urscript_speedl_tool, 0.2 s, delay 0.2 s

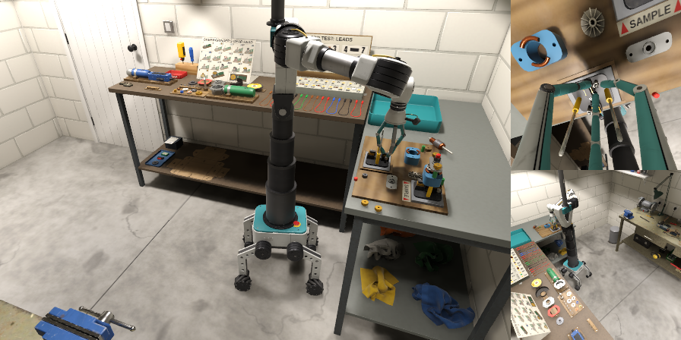R 548 736 1246, 0 100 0, -95 0 -32, 22, tips 0 -17 199, 15 8 200, -15 8 199. Base. Camera 1658, -1 54 84, 100 2 0

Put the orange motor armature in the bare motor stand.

speedl(in_tool([0.001, -0.009, -0.127, 0.02, 0.03, 0.04]), a=5)
rq_move(180)
set_thumb([0.000, -0.057, -0.004])
set_index([0.050, 0.028, 0.000])
set_middle([-0.049, 0.029, -0.004])
set_base([0.000, 0.000, 0.00])
